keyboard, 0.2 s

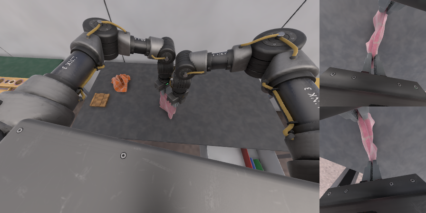R 94 553 331, 0 100 0, 81 0 59, 3. L 27 554 423, 0 100 0, -81 1 -59, 9. Base. Head 12 60. Camera 1522, 0 87 50, 100 0 0

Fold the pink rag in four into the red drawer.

R> d8 r9 w11 q6 x2 L> d1 r9 w4 q6 x3
